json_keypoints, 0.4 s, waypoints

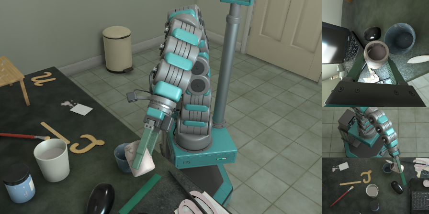R 527 -277 816, 58 -42 -70, -63 31 -71, 55. Camera 1050 -315 1359, -81 13 -58, 15 99 1
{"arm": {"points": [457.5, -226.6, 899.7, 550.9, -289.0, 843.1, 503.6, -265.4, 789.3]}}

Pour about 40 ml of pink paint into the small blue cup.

{"arm": {"points": [453.6, -237.2, 905.1, 542.5, -300.3, 845.1, 509.2, -268.5, 798.3]}}
